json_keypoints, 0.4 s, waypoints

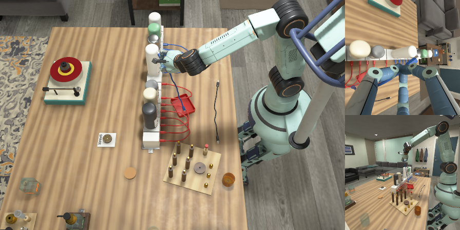R 509 -60 425, 45 -59 -67, -48 -80 37, 0, tips 0 -7 146, 4 2 141, -7 6 146. Base. Camera 462 810 1469, 1 -50 -87, -100 0 0
{"arm": {"points": [454.4, 10.1, 505.6, 513.7, -52.2, 421.3, 504.1, -68.1, 428.7], "thumb": [0.0, -7.2, 145.6], "index": [3.8, 1.6, 141.1], "middle": [-7.5, 6.1, 145.8]}, "base": [0.0, 0.0, 0.000]}

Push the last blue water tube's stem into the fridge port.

{"arm": {"points": [389.6, -37.6, 469.8, 439.9, -108.2, 386.3, 428.2, -122.5, 393.7], "thumb": [0.0, 5.4, 137.8], "index": [-2.2, -1.5, 138.3], "middle": [7.6, -4.1, 134.0]}, "base": [0.0, -0.2, 0.000]}
